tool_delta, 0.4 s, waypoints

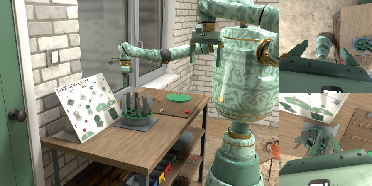R -87 411 1572, -3 100 1, -4 -1 100, 35. L 259 188 1080, 0 100 0, -69 0 72, 110. Base. Camera 621, 0 28 96, 100 0 0

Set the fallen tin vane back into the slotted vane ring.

R492568578499497538500 L500500500500500500500
